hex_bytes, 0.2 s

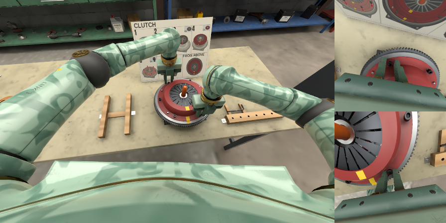R 152 446 239, 1 100 0, 99 -1 11, 17. L 8 445 439, 0 100 0, 99 0 12, 22. Base. Camera 528, 0 87 49, 100 0 0

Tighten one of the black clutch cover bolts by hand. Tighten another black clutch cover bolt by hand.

7FF81780381780838BC187F87E2806809802394C0E800800800
